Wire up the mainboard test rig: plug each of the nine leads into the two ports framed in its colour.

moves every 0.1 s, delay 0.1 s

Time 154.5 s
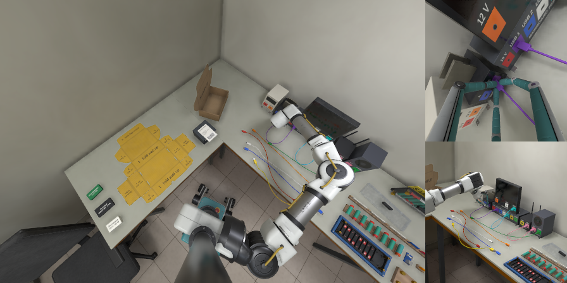C568 R626720386548572550450569448008t500496695i512508698m488507698e612633270

R499500500
hold
hold
hold
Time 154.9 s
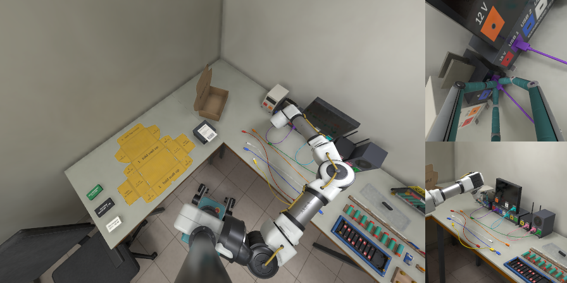C568 R625720385547573550450569447007t500496695i512506698m489505698e611632269

hold
Rt500498501i489495497m511495497
R501500501t500492502i496499499m503500499
Rt500487504i502503501m496504501
Rt500488503i504504501m495504501
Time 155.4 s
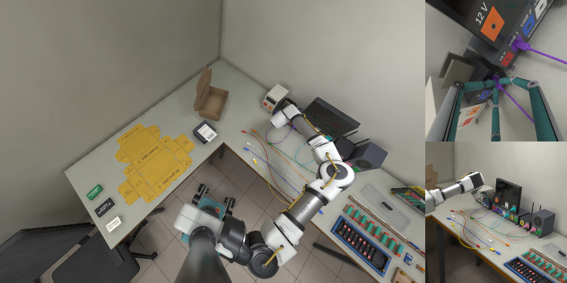C568 R625720385548573550450569448014t500488698i513507698m488506698e611632269

R500500500t500495502i501502502m497503502
R497496496t500494502m500501501
R494490492t500494502i499499500m501499500
R490484486498497500500t500494503
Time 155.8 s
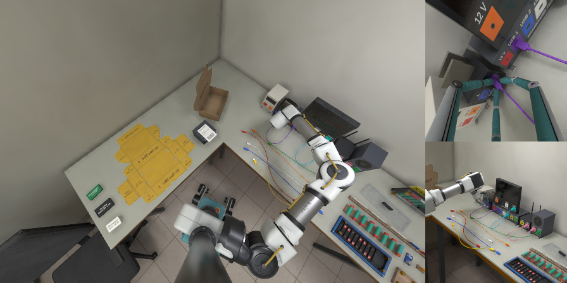C568 R624720384548572550450569448020t500485699i515509700m485509700e611631268

R487480480496494501500t500496502
R487481474493489501500t500501500
R488483471491484502500
R490488469490480502500t500502499
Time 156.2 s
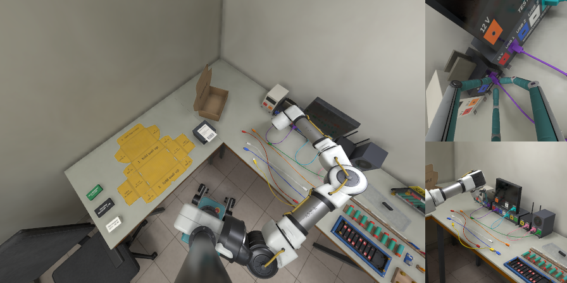C568 R620714377542576550455565439021t500482700i514508699m485508699e616627261

R491490469490478503500
R492493471491477503500e522501464
R493494473492477503500
R494495474493477503500
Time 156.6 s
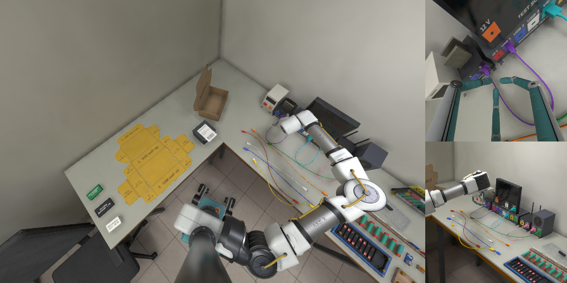C568 R617712367527582550471557423021t500483700i514508699m485508699e623626249

R494496474494476503500
R495495475495476503500
R495496475496476503500
R496497476497476502500
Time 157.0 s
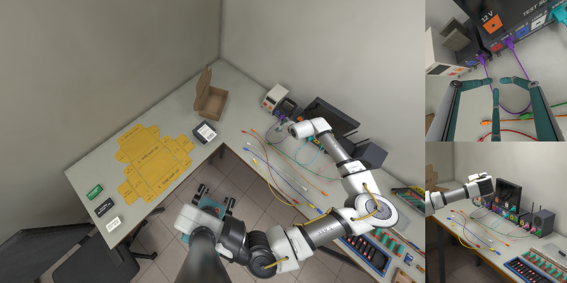C568 R614712359510586550491551414021t500483700i514508699m485508699e628630238

R496498476498475502500
R498500476499475503500
R498502476499475503500
R500505476501476503500
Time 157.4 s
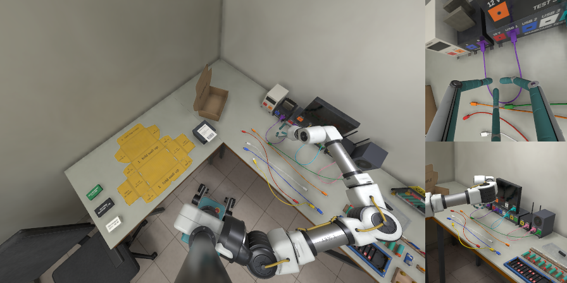C568 R612712351494587549514549414021t500483700i514508699m485508699e632636229

R501508476502476503500
R503510476503476503500
R504511475504475503500
R504512474505476504500
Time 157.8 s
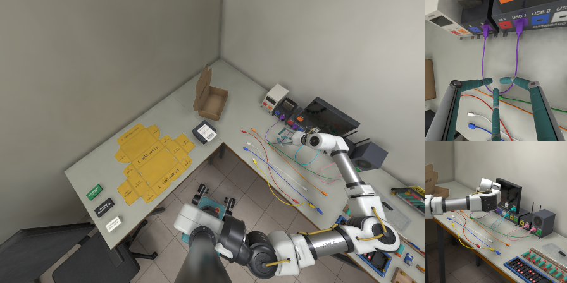C568 R612715344478586547535552422021t500483700i514508699m485508699e635644221

R504513472506476504500
R503514472506479503500e503519477
R503513474507481503500e502515479
R502511477506485502500e501512482
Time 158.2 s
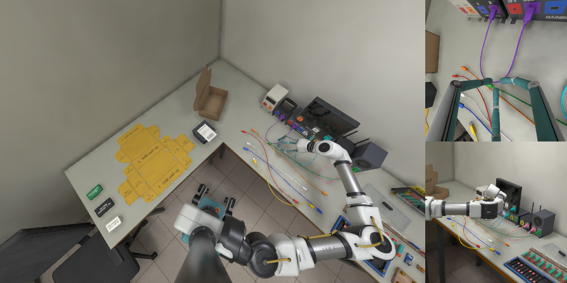C568 R613720335463581545551558436021t500483700i514508699m485508699e636650213

R501509480504489502500
R500506487503493501500
hold
hold
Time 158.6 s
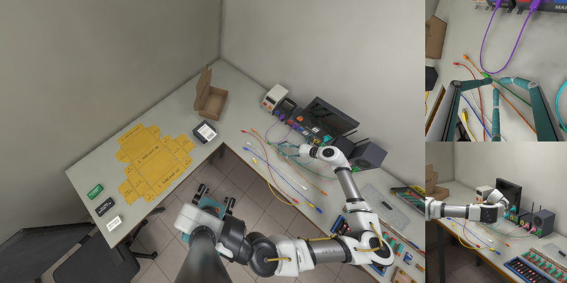C568 R613723330457579544556562444021t500483700i514508699m485508699e636653209

hold
hold
R495503502499499500500t500503500i498499500m503499500
R491507504499497500500t500504499i496498499m504498499
R490511504499497500500t500509497i489494496m511494496
